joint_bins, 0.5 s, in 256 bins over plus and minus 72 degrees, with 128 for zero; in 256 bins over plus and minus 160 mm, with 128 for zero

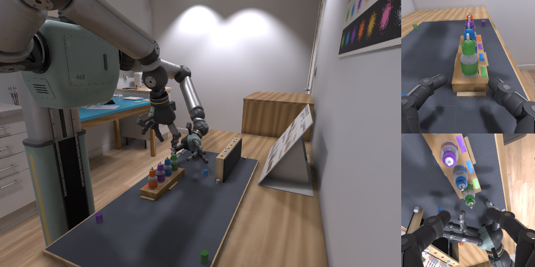R joints 111 20 -113 118 -49 9 27, 418 31 176, -3 30 -95, -95 28 12, 46, tips 0 -33 145, 23 103 129, 0 31 147, -23 102 129. L joints 63 66 -111 103 -2 41 126, 420 134 74, 3 -96 -27, -99 0 -13, 53, tips 0 36 145, 23 -101 130, 0 -35 147, -23 -103 129. Torso joints 752. Base. Camera 815 -634 440, -36 89 -29, 92 38 2

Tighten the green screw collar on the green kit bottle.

136 88 118 103 123 147 60 93 128 128 128 128 128 128 128 128 128 128 128 128 128 128 128 128 128 128 128 109 128 128 128 128 128 128 128 128 128 128 128 128 128 128 128 128
